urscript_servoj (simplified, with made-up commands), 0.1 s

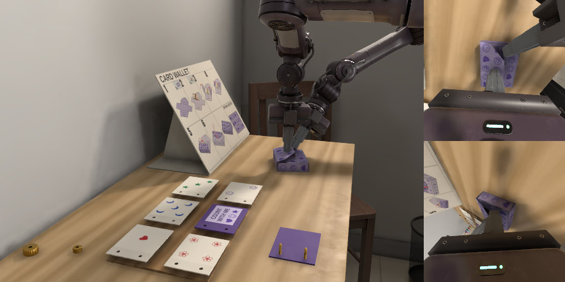R joints 79 35 -110 90 -24 15 8, 506 19 44, 5 72 -69, -64 -51 -57, 0. L joints 93 20 -111 88 -70 3 106, 493 77 55, 0 0 -100, -78 -63 0, 0. Torso joints 731. Base. Camera -109 1010 406, 66 -69 -29, -72 -69 -1
right: servoj([1.3810, 0.6089, -1.9218, 1.5658, -0.4160, 0.2662, 0.1420])
right: rq_move(255)
left: servoj([1.6147, 0.3568, -1.9371, 1.5279, -1.2211, 0.0512, 1.8570])
left: rq_move(255)
set_torso([0.731])
set_base([0.000, 0.000, 0.0000])

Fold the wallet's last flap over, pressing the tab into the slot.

right: servoj([1.3792, 0.6054, -1.9226, 1.5625, -0.4165, 0.2646, 0.1430])
left: servoj([1.6110, 0.3564, -1.9390, 1.5238, -1.2177, 0.0494, 1.8539])
set_base([0.000, 0.000, 0.0003])
